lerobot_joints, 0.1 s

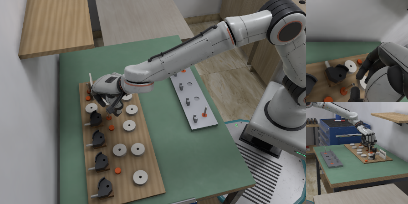R joints 46 31 85 -61 51 64, 483 -594 69, -1 -10 -100, -9 -99 10, 8, tips 25 45 155, 25 87 156, 9 61 105, -14 58 93, -31 56 84. Torso joints 384. Base. Camera 889 -112 827, -53 -36 -77, -55 84 -1
{"j1.pos": 46.3, "j2.pos": 30.6, "j3.pos": 85.0, "j4.pos": -60.7, "j5.pos": 51.2, "j6.pos": 64.4, "grip.pos": 6, "thumb_x.pos": 24.7, "thumb_y.pos": 45.4, "thumb_z.pos": 155.0, "index_x.pos": 25.2, "index_y.pos": 87.5, "index_z.pos": 156.3, "middle_x.pos": 9.3, "middle_y.pos": 61.5, "middle_z.pos": 105.5, "ring_x.pos": -13.6, "ring_y.pos": 57.6, "ring_z.pos": 93.3, "little_x.pos": -30.6, "little_y.pos": 55.5, "little_z.pos": 84.3, "t1.pos": 383.9, "forward.pos": 0.0, "left.pos": 0.0, "turn_left.pos": 0.0}

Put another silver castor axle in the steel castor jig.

{"j1.pos": 46.3, "j2.pos": 31.0, "j3.pos": 84.9, "j4.pos": -60.8, "j5.pos": 51.0, "j6.pos": 64.7, "grip.pos": 6, "thumb_x.pos": 24.8, "thumb_y.pos": 45.5, "thumb_z.pos": 155.0, "index_x.pos": 25.1, "index_y.pos": 87.5, "index_z.pos": 156.2, "middle_x.pos": 9.2, "middle_y.pos": 61.5, "middle_z.pos": 105.2, "ring_x.pos": -13.6, "ring_y.pos": 57.7, "ring_z.pos": 92.9, "little_x.pos": -30.1, "little_y.pos": 55.5, "little_z.pos": 83.9, "t1.pos": 383.9, "forward.pos": 0.1, "left.pos": 0.0, "turn_left.pos": 0.0}
